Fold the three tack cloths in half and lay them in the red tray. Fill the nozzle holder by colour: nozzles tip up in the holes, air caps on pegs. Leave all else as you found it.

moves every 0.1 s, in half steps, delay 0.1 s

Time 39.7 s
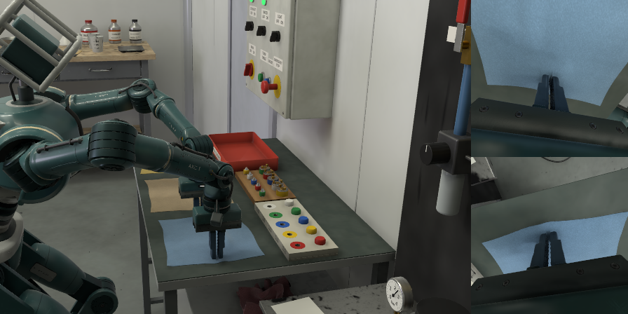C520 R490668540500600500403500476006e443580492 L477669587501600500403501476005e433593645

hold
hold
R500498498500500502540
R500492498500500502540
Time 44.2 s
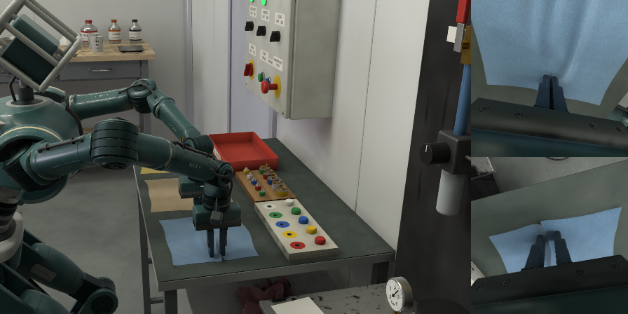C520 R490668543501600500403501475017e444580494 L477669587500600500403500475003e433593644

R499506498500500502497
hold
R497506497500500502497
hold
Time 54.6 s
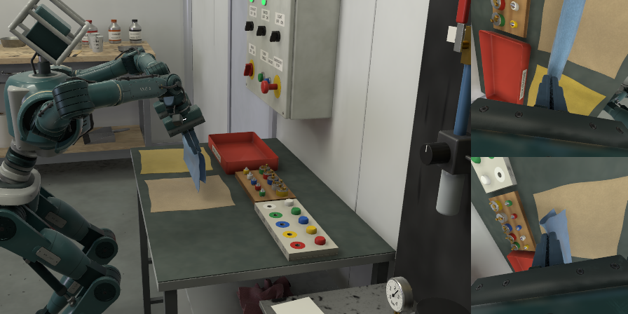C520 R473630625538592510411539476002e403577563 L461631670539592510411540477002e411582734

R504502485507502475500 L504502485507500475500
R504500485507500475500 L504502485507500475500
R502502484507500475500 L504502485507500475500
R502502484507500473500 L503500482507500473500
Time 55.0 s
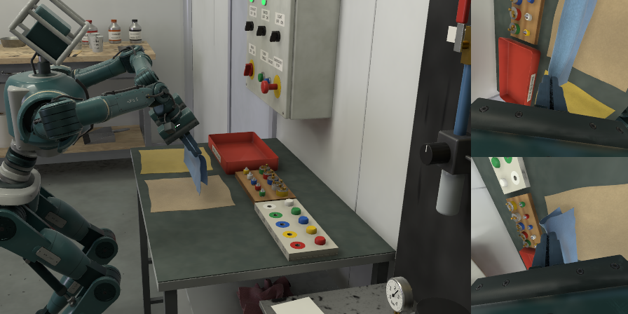C520 R474630621554583514420556479002e397588556 L462631667555582514420557479002e410580731

R504502485507500473500 L502500484507500473500
R504500485507500475500 L502500484507500475500
R502500484507502475500 L502500484507500475500
R502500484507502475500 L503500482508500475500
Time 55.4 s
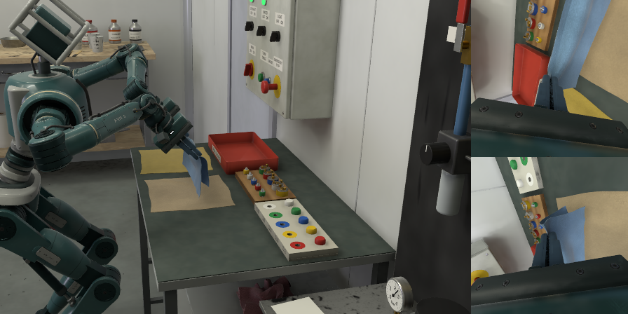C520 R475630618569570518433572482002e391606550 L462631663570569518433572482002e409578726

R502500484507500475500 L503500482507500473500
R502500486506500477500 L502500486506500477500
R501500488505500481500 L499500487505502481500e499510479
R503498490504500485500e473544508 L501500490504500485500e505520487
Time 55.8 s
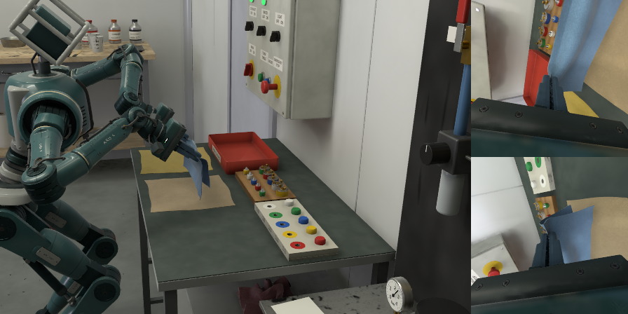C520 R475630615581555521447583487002e384627551 L463631659581555521447584486002e407577719

R502500492503500488500e478530505 L500500494503500488500e508524494
R499500496502500492500 L501498496
L501500498501500498500
hold
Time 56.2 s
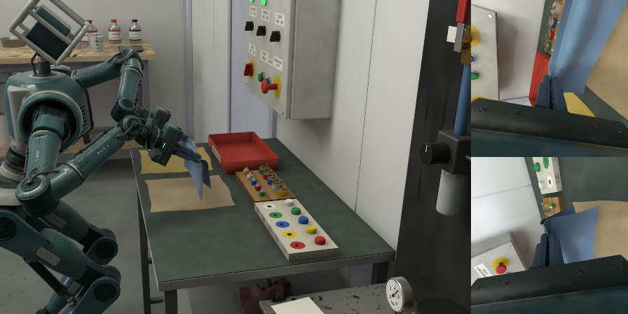C520 R475630613585547522454588488002e380634552 L463631658586547522454588488002e408581717

hold
hold
hold
hold
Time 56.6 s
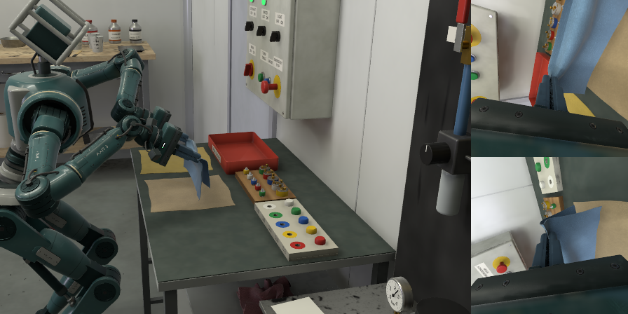C520 R475630613586547522455588489002e380635552 L463631658586547522455588488002e408581717

hold
hold
hold
hold
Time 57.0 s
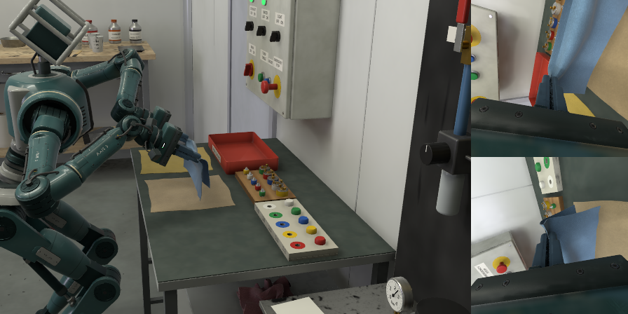C520 R475630613586547522454588489002e380635552 L463631658586547522455588488002e408581717

hold
hold
hold
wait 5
R504498509499500502500 L502498509
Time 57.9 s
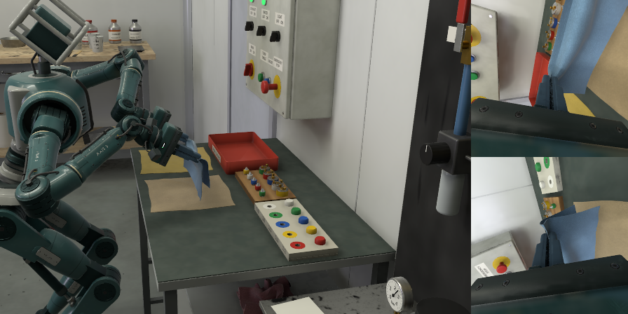C520 R475630613586547522454588489002e380634552 L463631658586547522455588488002e408581717

R506494518 L506494518499500502500
R508490531499500502500 L508492531
R510490540499500504500 L510490540499500504500
R514486551499500504500 L514486551499500504500
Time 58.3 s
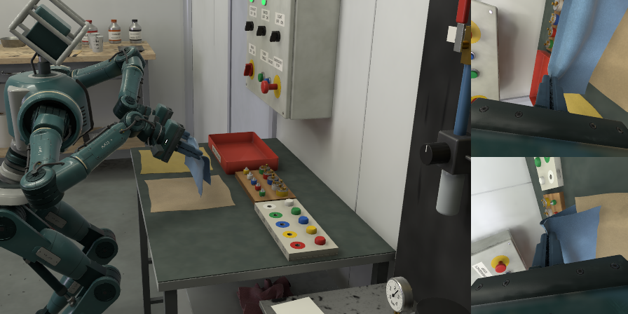C520 R477629618585548522453587488002e384628551 L464630662585548521454588488002e409580720

R515484555498500506500 L516484560498500506500
R516486560498500506500e550320530 L514486566498500506500
R515488564498500506500e553354549 L514486566498500506500
R516490566498500506500 L516488564500498506500
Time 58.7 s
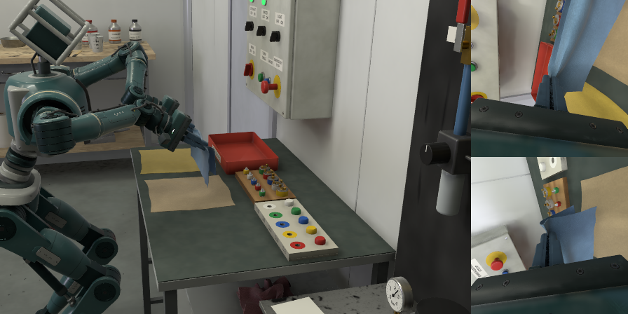C520 R480626630583552521450585487002e394595553 L467627675583552521450586487002e409577733

R514488566499500504500 L516488564
R514488566499498504500 L514490568499500504500
R514490566499498504500 L514492568499500504500
R514492566499500504500e546458563 L514492566499500504500
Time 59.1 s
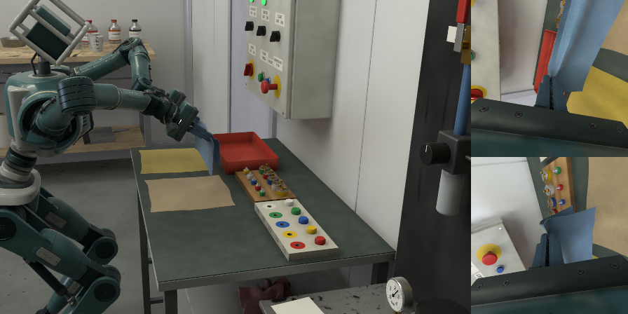C520 R483624642581555521447584486002e405574566 L470625687581554521447584487002e407575746

R514494566499500504500e544472561 L514492566499500504500
R514494568e540474562 L512492567499500504500
R512494567499500502500e535476563 L512494565499500504500
R512494565499500504500e539492556 L512496565499500504500
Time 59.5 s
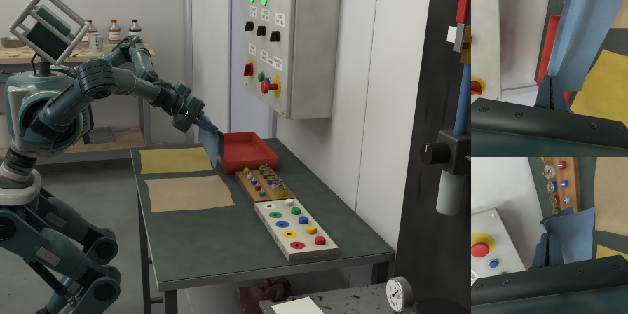C520 R486622659579557520445582486002e415567580 L473623703580557520445582486002e403575759

R512496565e543510548 L514498568
R512496567499500502500e543514548 L514498568499500504500
R512498567499500502500e535506555 L512498567
R510498558e526500552 L510498558499498502500
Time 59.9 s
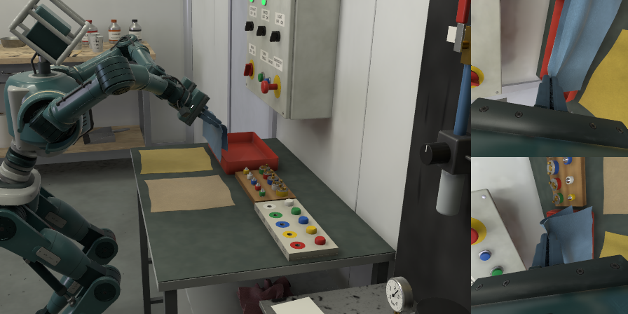C520 R489621673578559520442581486002e423567592 L476622718578559520443581485002e399576771

R509500546499498502500e524514535 L506500547
R506500534e526530519 L506500534
R504500526e526534511 L504500524499500502500
R503500513e515522504 L503500513
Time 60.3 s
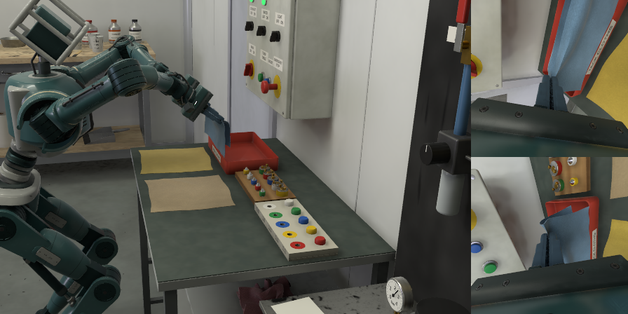C520 R490621682577561520441580485002e429570600 L477622727578560520442580485002e394577778

Re506510502
L500500500
R500498500
hold
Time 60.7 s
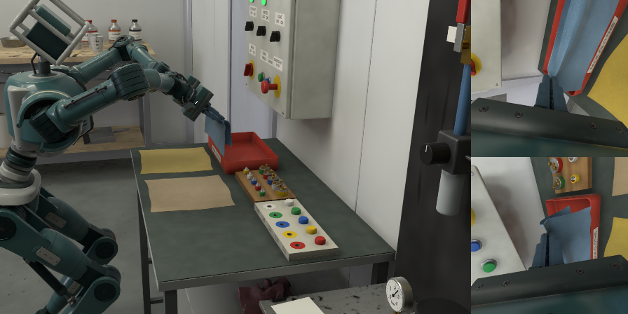C520 R490621683577560520442580485002e431573601 L478622728577560520442580485002e394577779

hold
hold
hold
hold
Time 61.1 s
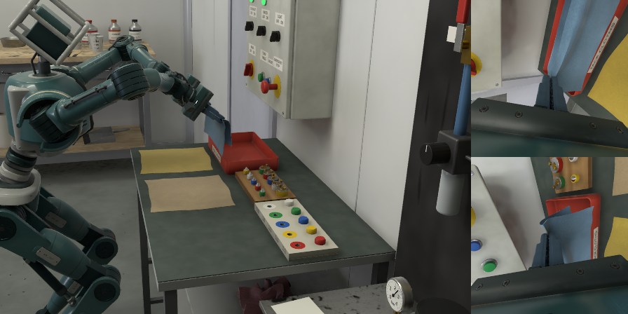C520 R490621683577560520442580485002e431573601 L478622728577560520442580485002e394577779

hold
hold
hold
hold
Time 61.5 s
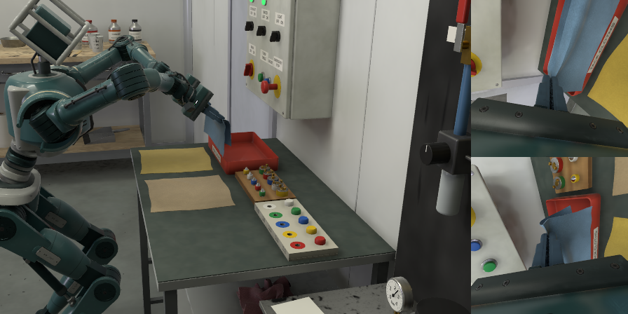C520 R490621683577560520442580485002e431573601 L478622728577560520442580485002e394577779

hold
R494502490 L494500492501500498500
R487502480501500498500 L489502481501500496500
R480502466501502496500 L480502466501500496500
R476502457502502494500 L476502457502500494500
R471504445502500492500 L471504445502500492500
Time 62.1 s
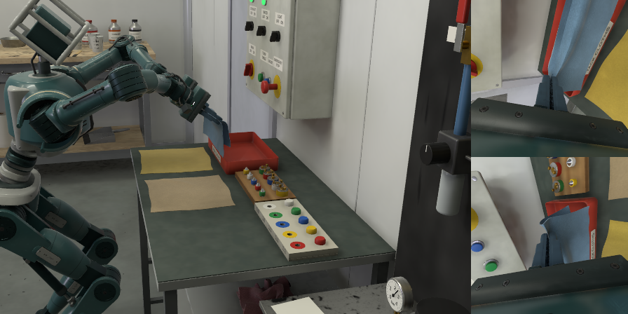C520 R488621679578559520443581485002e430573597 L475623724578559520443581485002e395577777

R468506434502500492500 L468506434502500492500
R469508428502500492500 L469508428504500493500
R473510427502500494500e457518427 L473510427504500493500
R478512424502500494500e451524427 L478512426502500494500
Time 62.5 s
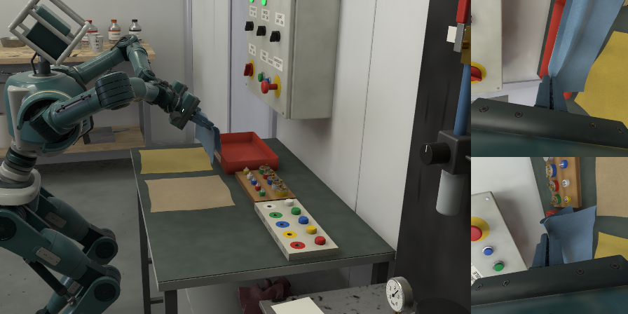C520 R481622666582554521448584487002e423576582 L469624711582554521448584487002e400575768

R478512424502500494500e448540422 L478512424502500494500
R481512423502500494500 L481512423502500494500
R485512424502500494500 L485512424502500494500
R487514424502500494500 L487514424502500494500
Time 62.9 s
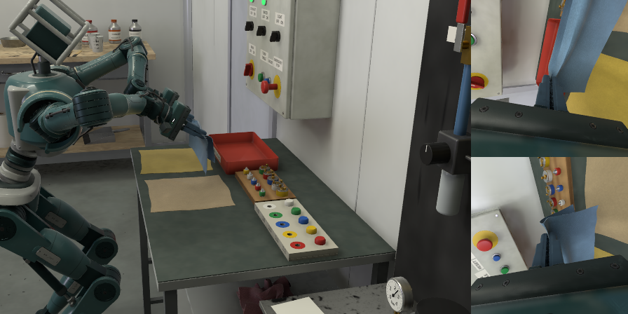C520 R477625650584550522452587488002e412584566 L464626694584550522452587488002e406575753

R487514424501500496500 L489514423502500494500
R489514423501502496500 L491512421502500494500
R493514424502502494500 L493512424502500494500
R497512433 L495512433
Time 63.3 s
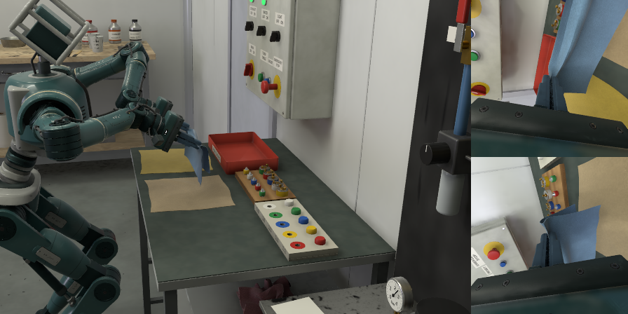C520 R474628633586547522455588489002e396601553 L462629678586546523455589489002e410578737

R499510446501500496500 L498512444501502498500
R500508459 L500508459499502498500
R502506469 L501506471
R502502484 L502502486501500498500
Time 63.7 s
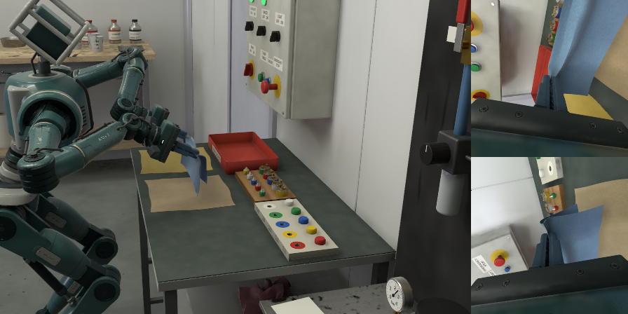C520 R474630621587544522457590489002e382618549 L461631666587544522457590489002e410581724

hold
R500500500
L500500500
hold
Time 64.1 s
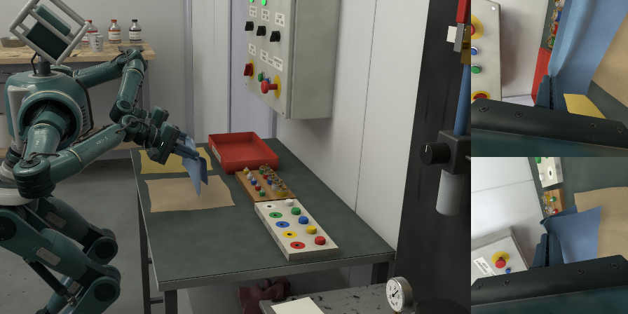C520 R474630619587544522457590489002e380620549 L461632664587544522458590489002e410582722

hold
Re501512502
Re501528504
Re504540509
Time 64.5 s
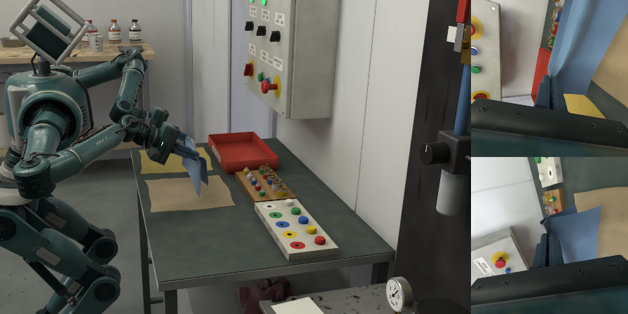C520 R474631619587544522457590489002e381621549 L461632664587543522458590489002e410582722

Re502540509
Re503544511
Re506550516
Re507556520
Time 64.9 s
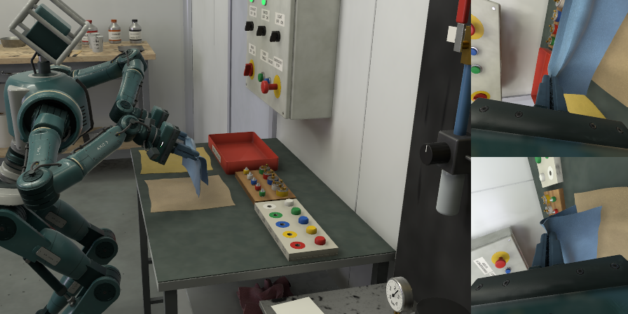C520 R474630619587544522457590489002e381630551 L461632664587544522458590489002e410582722

Re508558525
Re509562529
Re509544523
hold
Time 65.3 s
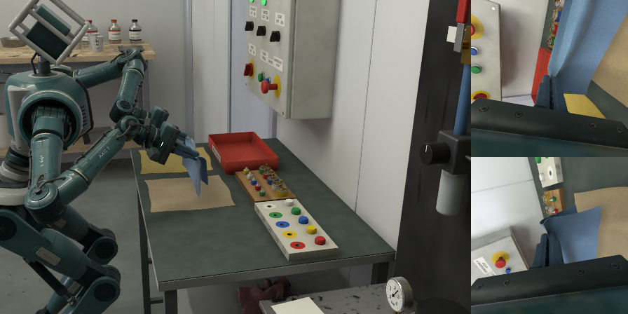C520 R474630619587544522457590489002e383642556 L461632664587544522458590489002e410582722

R500498500
hold
hold
R502498507 L502498507499500502500
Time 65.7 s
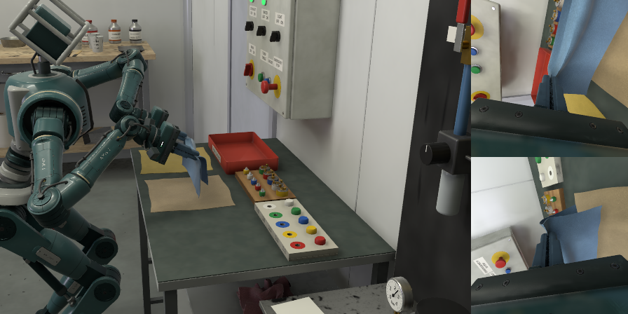C520 R474630619587544522457590489002e384644557 L461632664587544522458590489002e410582722

R502496515 L502496515
R504494524499498502500 L504492524499500502500
R507492531499498504500 L507490531499500504500
R511488538498500506500 L510488540498500506500
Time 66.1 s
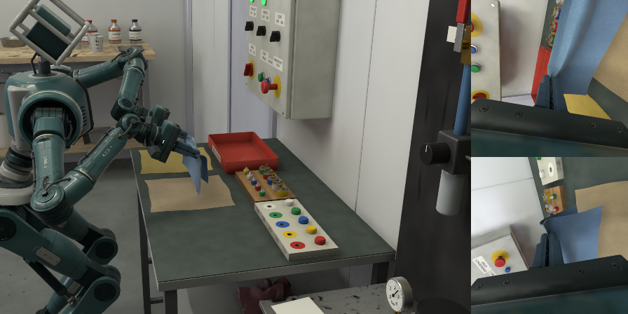C520 R474630622587545522457589489002e387641557 L461631666587545522457589489002e410581725

R511488544498500506500e562462510 L511488546498500506500
R514486551498500506500e575504538 L513488553498500506500
R516486560498500506500e587530562 L516488560498500506500
R518484565498500506500 L518486565498498506500
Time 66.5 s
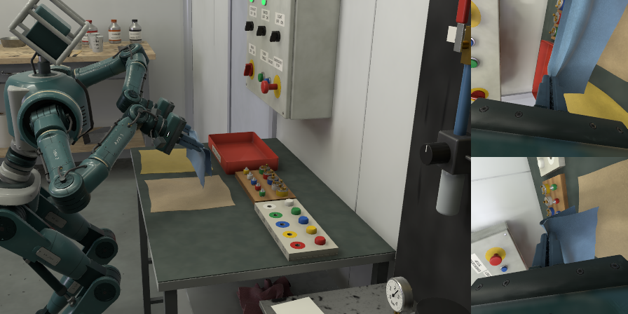C520 R477627631585549522453587488002e400635559 L464628676585548521453587488002e410579736

R518484567498500506500 L518486565498498506500
R520486565498500506500 L518486565498500506500
R520488565499500504500 L520488565498500506500
R520488567499500504500 L520490565498500506500
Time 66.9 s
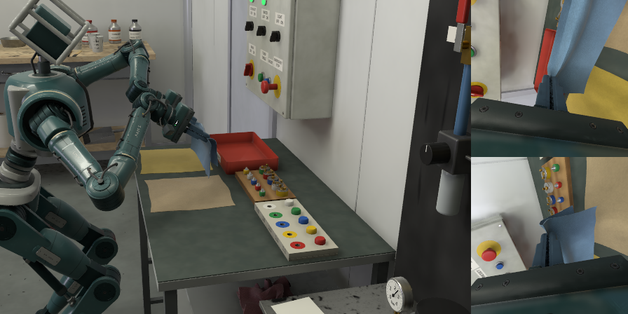C520 R481624645582553521448585487002e418640575 L468625690583552521449585487002e408577750

R520488565499500504500 L522490566
R522490566499500504500 L522490566499500504500
R523492564 L523490564499500504500
R522492566499500502500 L522492566499500504500
